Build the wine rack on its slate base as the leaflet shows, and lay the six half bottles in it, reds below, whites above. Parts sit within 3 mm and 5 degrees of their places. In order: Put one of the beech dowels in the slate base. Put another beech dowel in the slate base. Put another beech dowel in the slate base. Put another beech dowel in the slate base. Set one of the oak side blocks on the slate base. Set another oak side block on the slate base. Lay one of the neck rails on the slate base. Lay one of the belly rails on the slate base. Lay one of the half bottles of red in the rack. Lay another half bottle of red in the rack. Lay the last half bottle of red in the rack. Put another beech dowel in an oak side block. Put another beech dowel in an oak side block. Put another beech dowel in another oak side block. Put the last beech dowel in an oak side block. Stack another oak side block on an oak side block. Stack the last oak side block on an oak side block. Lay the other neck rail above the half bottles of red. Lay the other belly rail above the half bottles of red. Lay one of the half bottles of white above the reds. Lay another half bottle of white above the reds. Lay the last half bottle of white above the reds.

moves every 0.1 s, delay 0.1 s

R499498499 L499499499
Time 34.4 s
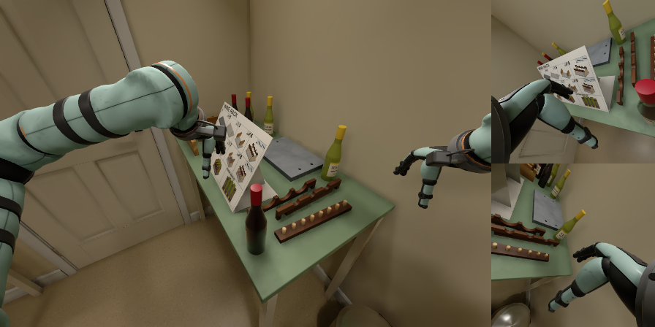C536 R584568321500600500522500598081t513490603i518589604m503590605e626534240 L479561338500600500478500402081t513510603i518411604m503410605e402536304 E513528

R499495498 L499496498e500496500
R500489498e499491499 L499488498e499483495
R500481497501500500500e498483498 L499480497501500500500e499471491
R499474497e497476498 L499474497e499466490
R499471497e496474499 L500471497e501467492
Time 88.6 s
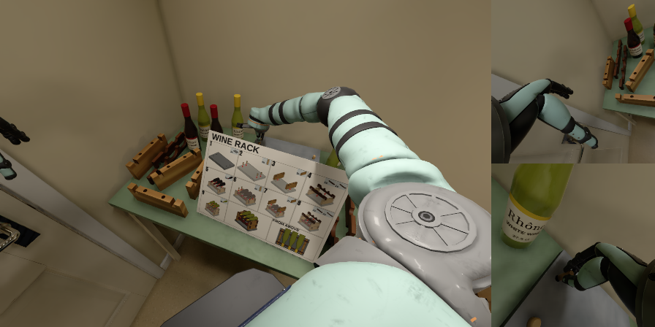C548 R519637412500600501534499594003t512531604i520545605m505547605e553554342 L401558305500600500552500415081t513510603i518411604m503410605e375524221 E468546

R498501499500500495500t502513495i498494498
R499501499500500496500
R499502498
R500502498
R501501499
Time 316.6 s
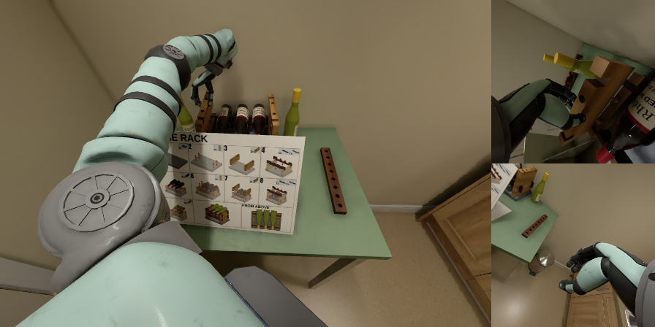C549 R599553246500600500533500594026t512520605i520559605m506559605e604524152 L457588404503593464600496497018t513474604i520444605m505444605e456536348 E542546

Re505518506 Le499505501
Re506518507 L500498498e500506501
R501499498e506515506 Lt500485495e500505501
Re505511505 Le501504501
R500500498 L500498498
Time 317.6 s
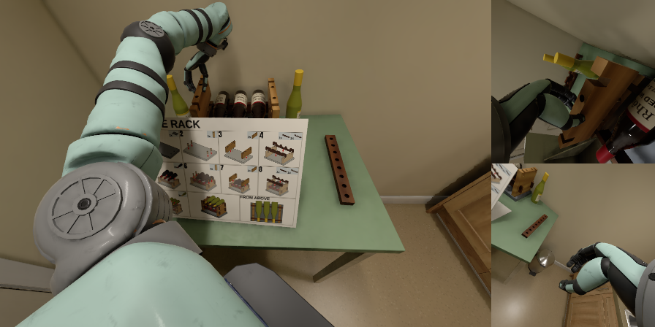C551 R596543243500600500533500594026t512520605i520559605m506559605e604523152 L453578400503593464600495497017t512474604i520444605m505444605e451529345 E542546

L500500498
L500502498
L499503498
L499503498
L500502498
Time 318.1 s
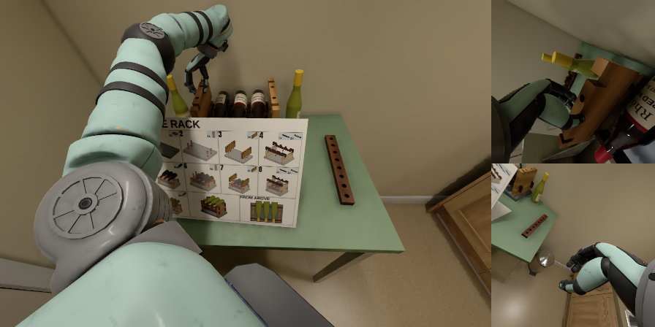C551 R596543243500600500533500594026t512520605i520559605m506559605e604523152 L453579400503593463600495497017t512474604i520444605m505444605e451530345 E542546

L500502499
L499503499
L499503498
L500502498
L500502498
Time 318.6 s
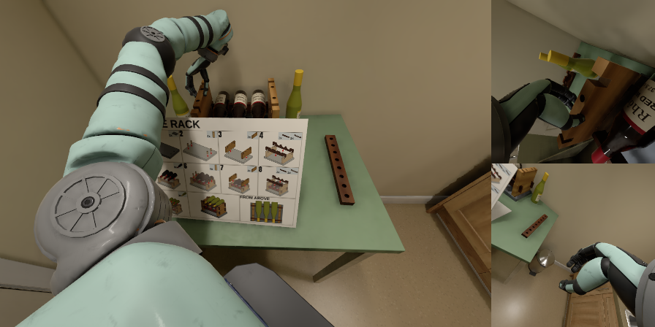C551 R596543243500600500533500594026t512520605i520559605m506559605e604523152 L453582400503593463600495497017t512474604i520444605m505444605e450531345 E542546

hold
hold
L500500498t501489497i500506499m500506498
Lt500496499i500502499m500502499
Lt500501500i500499500m500499500
Lt500501500m500499500
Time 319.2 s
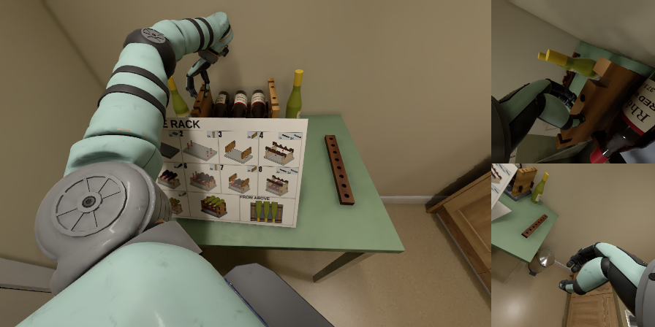C551 R596543243500600500533500594026t512520605i520559605m506559605e604523152 L453583400503593464600495497018t512475604i520444605m505444605e450532345 E542546

L500498498t500502500i500498500m500498500
L499497498501500500500t500502500i500497500m500498500
L499496498503500500500t500506500i500495500m500495500
L499493498506500500500m500496500
L500490497510500500500i500498500m500498500
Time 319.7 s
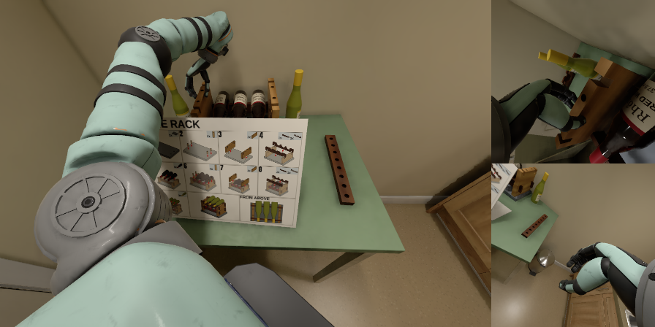C551 R596543243500600500533500594026t512520605i520559605m506559605e604523152 L453582400503594466600495497027t512479604i520439605m505440605e448531345 E542546

L500487496513500499500t500503500m501500500e478486492
L499486496514500499500e478484489
L499486496515500499500
L500485496515500499500
L500487497514500499500t501500500
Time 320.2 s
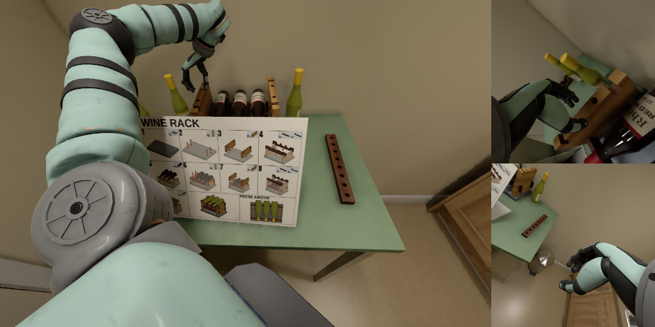C551 R596542243500600500533500594026t512520605i520559605m506559605e604523152 L453575399504600492600495495032t512483604i520438605m506439605e436523340 E542546

L499489497512500499500
L499491497509499499500
L500492498507500500500
L500493499505500500500
hold
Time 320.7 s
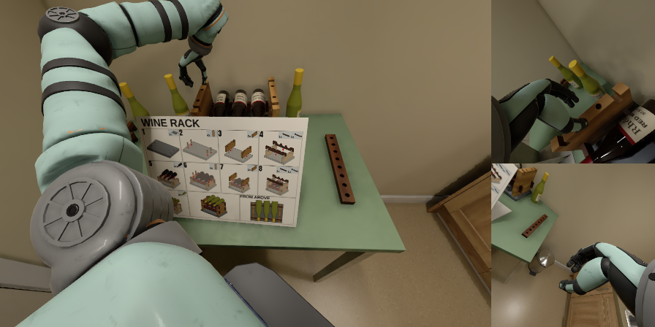C551 R596542243500600500533500594026t512520605i520559605m506559605e604523153 L453571399505599511600495494032t513483604i520438605m506439605e427522336 E542546

L499498498501500500500
hold
hold
hold
hold
L513504496501499494500t500502500i500498500m500498500
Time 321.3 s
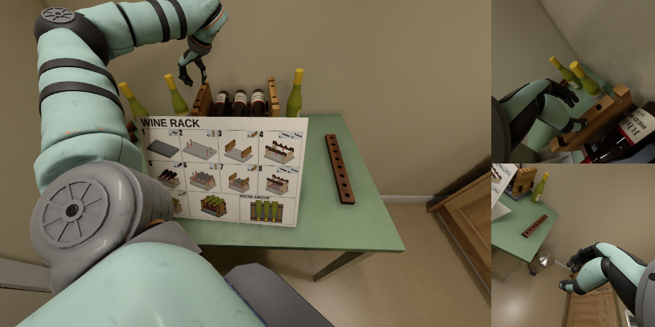C551 R596542243500600500533500594026t512520605i520559605m506559605e604523153 L453570399505599513600495494032t513483604i520438605m506439605e426521335 E542546

L528509493502498489500
L540508492503498487500
L548504492504499487500
L552501494504499490500
L554500495503499493500
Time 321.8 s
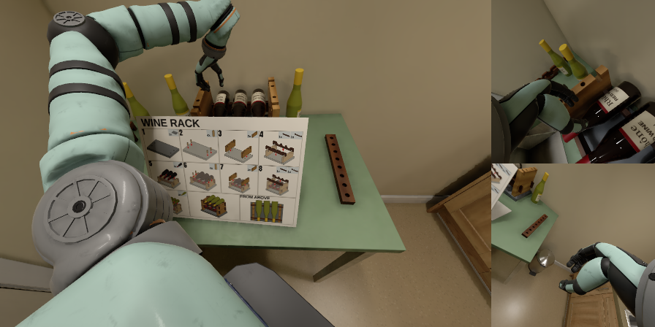C551 R596542243500600500533500594026t512520605i520559605m506559605e604523153 L470574397522596518598478496036t513485604i520436605m506437605e430523337 E542546

L555501497503499498500
L555503498504499502500
L554501498504499507500
L551498497504498511500
L543494496504498513500
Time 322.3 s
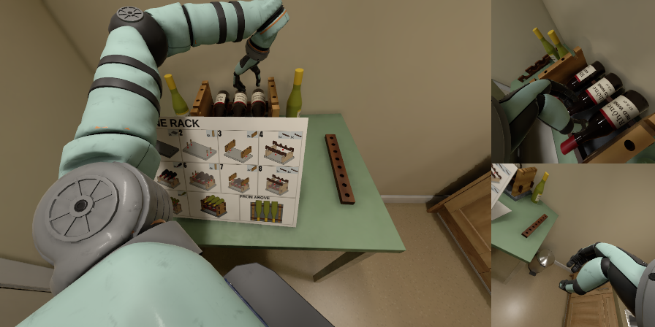C551 R596542243500600500533500594026t512520605i520559605m506559605e604523152 L500575396521595524598479497036t513485604i520436605m506437605e453524343 E542546

L532491496504499512500
L522491497503499509500
L514492497502499506500
L506495498501500503500
L501498500
